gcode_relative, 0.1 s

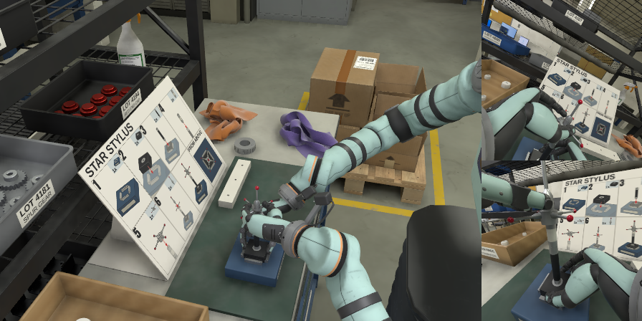R 456 -14 920, -1 74 -67, 100 0 0, 25, tips 12 13 104, 12 64 105, 5 38 52. L 453 -7 1041, 38 -88 -27, -92 -40 0, 9, tips 13 -23 104, 13 -55 106, 5 -36 62. Base. Camera 284 649 1649, 24 -77 -59, -96 -28 -2

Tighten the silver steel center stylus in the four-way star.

T1 G91 G1 X0.0 Y0.0 Z0.0 A0.0 B0.0 C0.0 S9.6
T2 G91 G1 X0.0 Y0.0 Z0.0 A0.0 B0.0 C0.0 S5.1
T2 M100 (thumb) 0.1 -4.4 -0.3
T2 M100 (index) 0.0 4.0 0.0
